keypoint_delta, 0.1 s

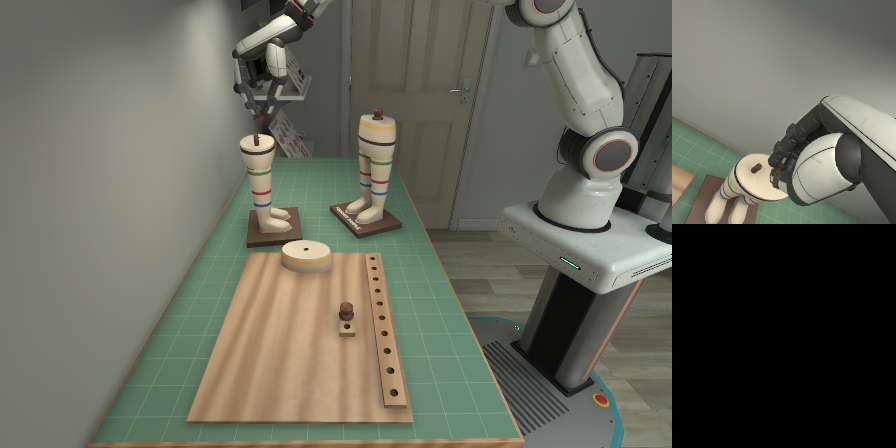R -170 162 807, -6 100 0, -100 -6 4, 0, tips 22 55 175, 34 75 178, 8 74 177, -14 60 80, -31 59 72. Base. Camera 492, 0 50 87, 100 -1 0

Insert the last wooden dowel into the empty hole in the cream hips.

R482516540497501500497500500t501507498i498496499m500497498r500500500l501500500 B500500500
